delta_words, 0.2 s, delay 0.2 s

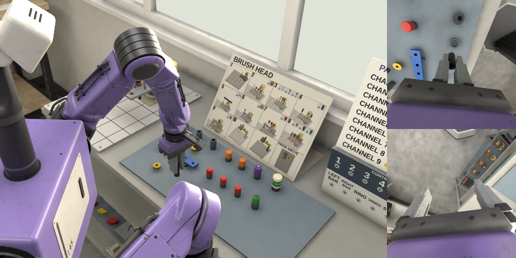R -4 668 401, 0 100 0, 3 0 100, 94. L -50 906 981, 1 100 0, -73 1 -68, 17. Base. Camera 1001, 0 61 79, 100 0 0

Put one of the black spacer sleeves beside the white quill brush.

R away 1 tipaway 0 L left 42 up 63 away 78 tipaway 0 close 17 B500500500
